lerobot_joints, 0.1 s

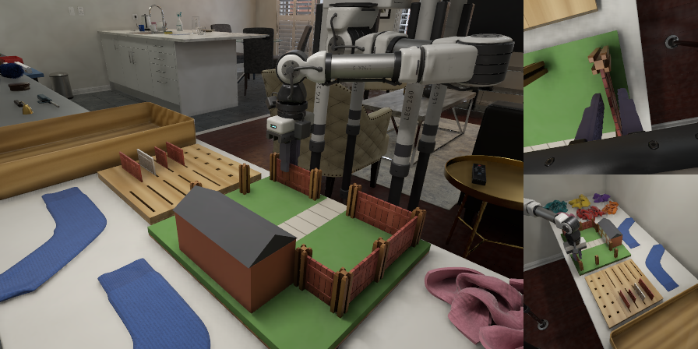R joints -77 91 94 139 93 87 33, 556 43 81, 0 0 -100, -100 8 0, 20. Torso joints 603. Base. Camera 1141 483 406, -67 -60 -43, -67 74 0
{"j1.pos": -77.3, "j2.pos": 90.5, "j3.pos": 93.9, "j4.pos": 138.9, "j5.pos": 92.7, "j6.pos": 86.9, "j7.pos": 33.1, "grip.pos": 18, "t1.pos": 603.3, "forward.pos": 0.0, "left.pos": 0.0, "turn_left.pos": 0.0}

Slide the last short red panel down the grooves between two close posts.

{"j1.pos": -76.4, "j2.pos": 92.1, "j3.pos": 90.4, "j4.pos": 138.8, "j5.pos": 89.0, "j6.pos": 88.1, "j7.pos": 32.4, "grip.pos": 18, "t1.pos": 603.3, "forward.pos": 0.0, "left.pos": 0.0, "turn_left.pos": 0.0}
